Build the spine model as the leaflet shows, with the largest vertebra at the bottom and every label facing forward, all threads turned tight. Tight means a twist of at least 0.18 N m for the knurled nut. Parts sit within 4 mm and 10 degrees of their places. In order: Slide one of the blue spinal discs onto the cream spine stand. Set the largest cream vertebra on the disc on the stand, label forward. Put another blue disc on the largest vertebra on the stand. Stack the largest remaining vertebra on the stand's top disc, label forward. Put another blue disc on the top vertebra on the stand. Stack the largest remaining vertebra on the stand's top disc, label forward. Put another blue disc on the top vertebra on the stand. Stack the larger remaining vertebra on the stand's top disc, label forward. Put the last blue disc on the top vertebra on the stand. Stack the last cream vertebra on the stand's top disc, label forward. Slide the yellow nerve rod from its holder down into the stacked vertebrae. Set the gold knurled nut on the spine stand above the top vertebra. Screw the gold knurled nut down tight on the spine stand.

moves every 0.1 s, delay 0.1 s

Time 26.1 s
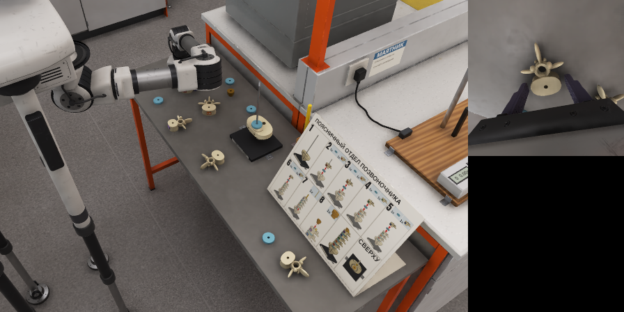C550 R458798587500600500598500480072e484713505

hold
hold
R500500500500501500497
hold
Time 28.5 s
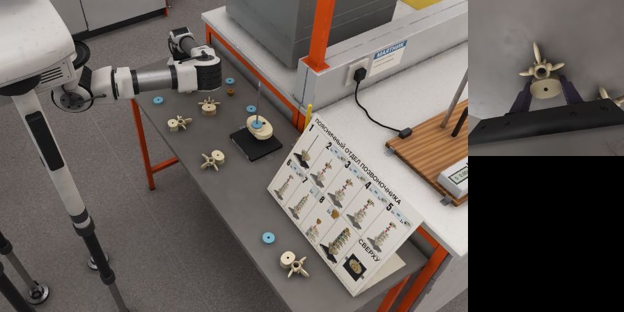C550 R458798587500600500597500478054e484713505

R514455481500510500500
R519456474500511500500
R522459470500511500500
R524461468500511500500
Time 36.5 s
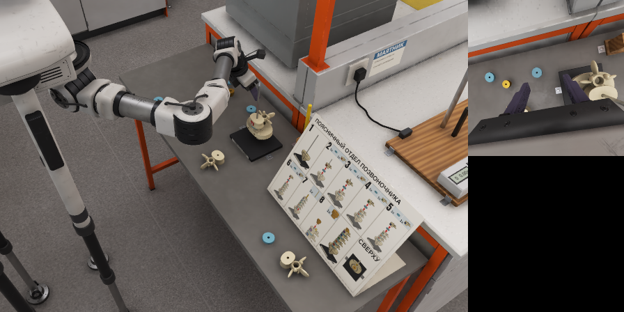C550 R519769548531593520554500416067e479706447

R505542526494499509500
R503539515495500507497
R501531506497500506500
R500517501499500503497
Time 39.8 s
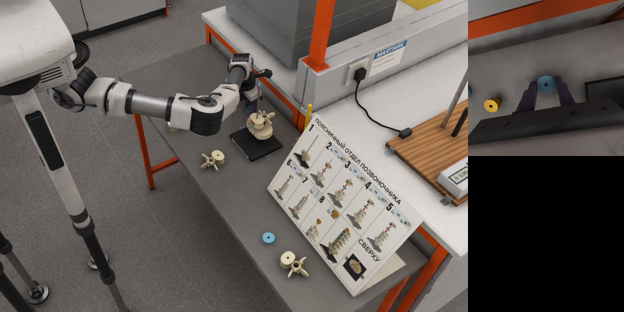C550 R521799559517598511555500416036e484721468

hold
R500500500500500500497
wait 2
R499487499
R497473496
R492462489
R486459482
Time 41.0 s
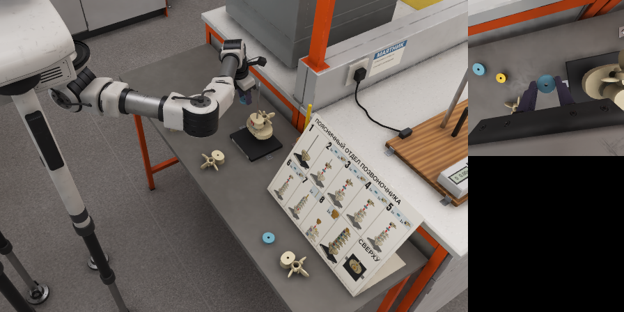C550 R513778548518598512555500416036e482709454

R479465466
R483463468
R489460469
R495457472499501501500
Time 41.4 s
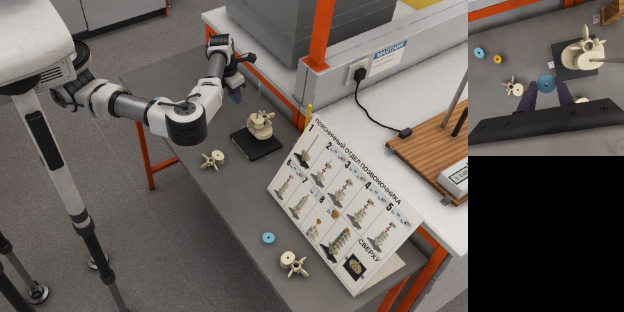C550 R504763534518598512554500416036e474700439

R503455475
R510454478e487484487
R516454482
R518456485
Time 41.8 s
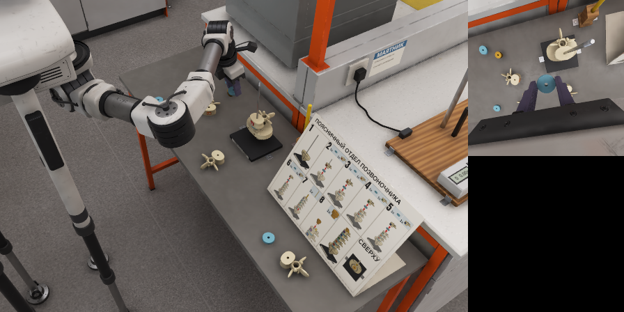C550 R505744523518598511553500415036e468692431

R516465489
R512475493
R507487497
R503496499500501500500
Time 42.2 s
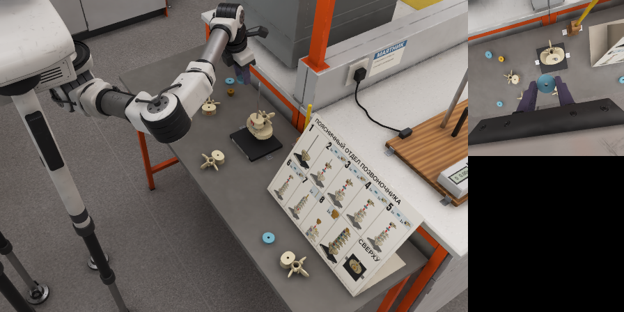C550 R511729518517598511553500415036e466686431

hold
hold
hold
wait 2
R513501499500500500496
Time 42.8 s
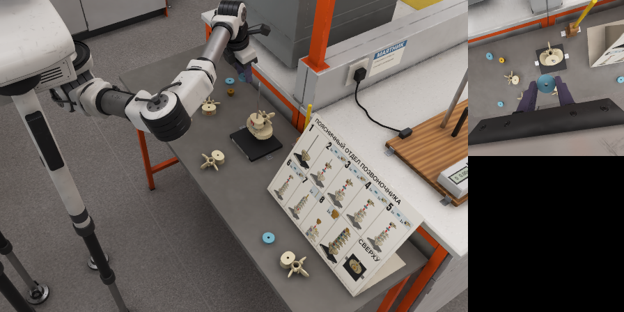C550 R512728518518598511553500415036e466686431

R526502499500500500509
R529504499
R522505499
R512507499
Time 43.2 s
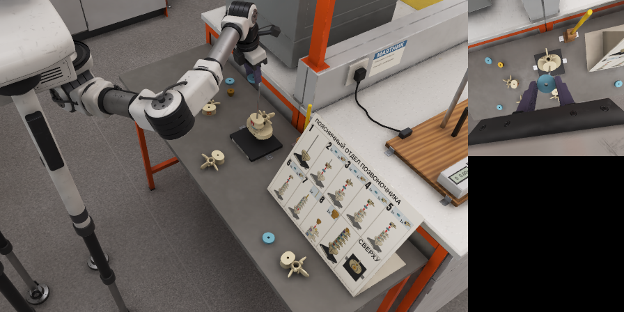C550 R520729518517598511553500415036e468687434

R504508500
R501509500
R500510500
hold
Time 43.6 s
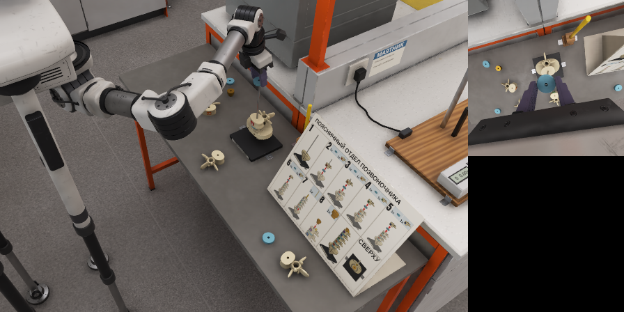C550 R523732518518598511553500415036e469688434

hold
hold
hold
hold
R500506500502500497500
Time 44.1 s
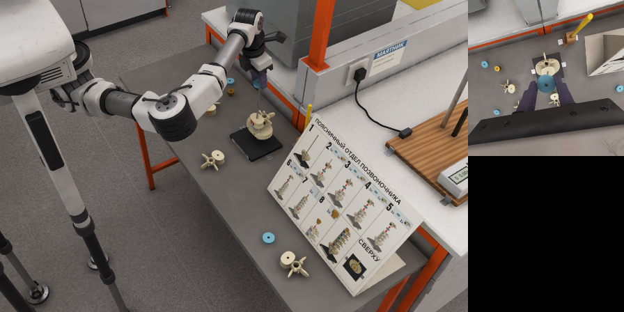C550 R523734518518598511553500415036e469689434

R500512500504500493500
R500514499507500489500
R500512499509500486500
R499511499510500484500
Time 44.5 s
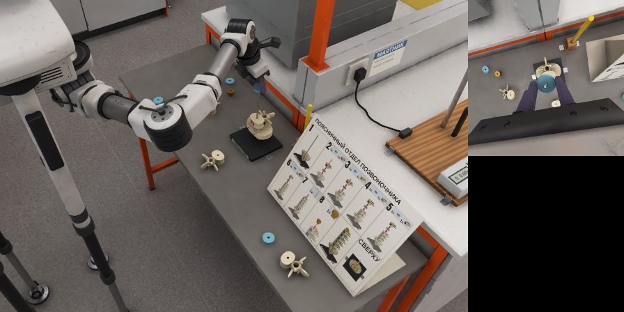C550 R523739518529594518553500415036e466692429

R499511499509500484500
R499511499509500485500
R500512499509500485500
R499513499509500485500
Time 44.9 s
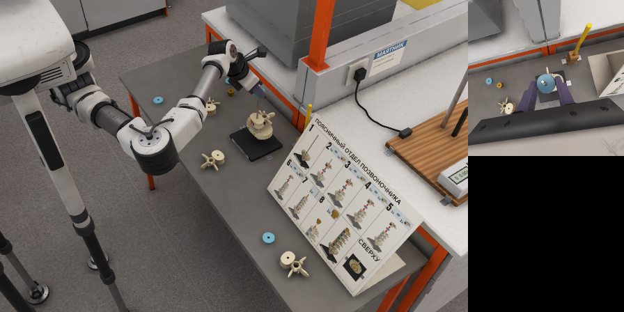C550 R523743518549581531553500415036e459701419

R499517499509500486500
R499531499
R499544500500500499500
R499546500498500502500
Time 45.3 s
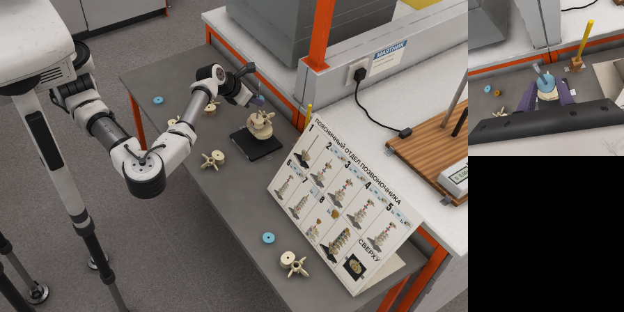C550 R523753518561569538553501415036e452715413

R500539500498500503500
R500526499
R500515500
R500508500
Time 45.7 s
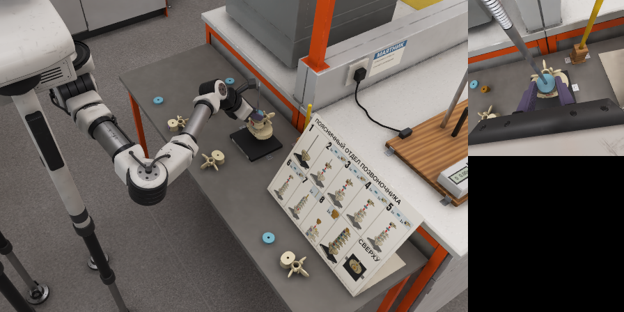C550 R523767518559572537553500415036e452723414

R500504500500500500512
hold
hold
hold
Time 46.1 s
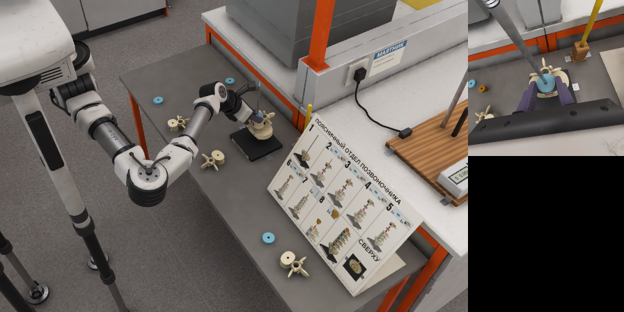C550 R523769518559572537553500415036e452725414

hold
hold
hold
hold
R491491494
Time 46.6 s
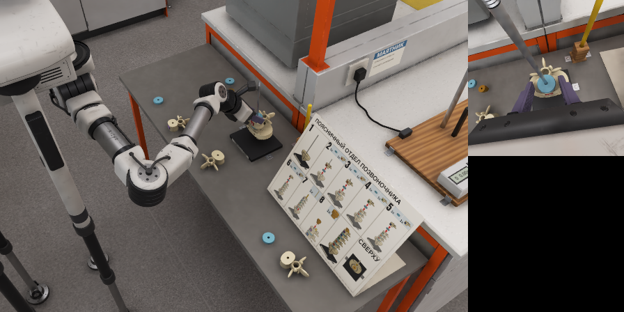C550 R523769518559572537553500415048e452725414

R481482489499499500500
R469476484497494503500
R462478486495487508521
R462492505492481511500
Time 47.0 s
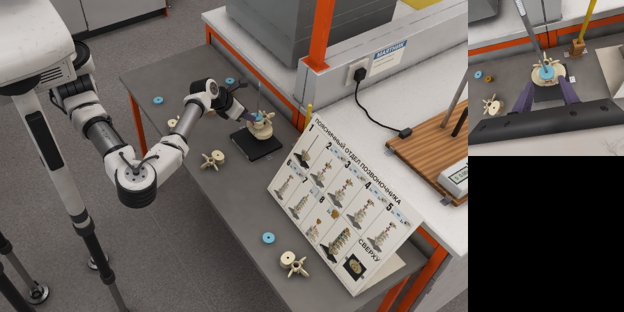C550 R511760512552576539560500420048e444715407

R466509529489478513500
R470519543487477513500
R473521545487477511500
R473520545486477510500
